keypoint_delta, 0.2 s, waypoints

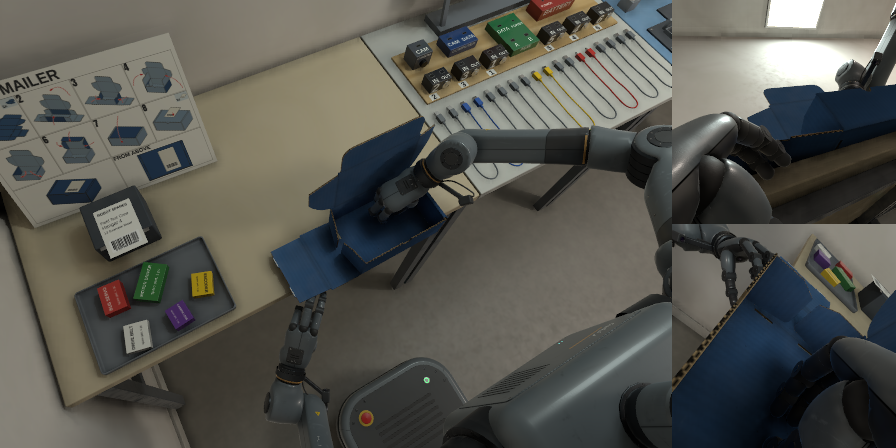R 191 922 460, -5 100 8, -92 -2 -40, 17, tips 17 31 123, 25 64 124, 6 66 124, -13 40 66. L 25 997 256, 24 26 94, -5 97 -25, 77, tips 17 0 124, 28 -93 125, 6 -93 125, -13 -40 67. Base. Camera 1791, 6 90 42, 100 -7 0

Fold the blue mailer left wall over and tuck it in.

R502508501506501503498501499t500497501i500502501m500500500r500500500 L498467500499500498500514500t500493501i500503500m500502500r500500499
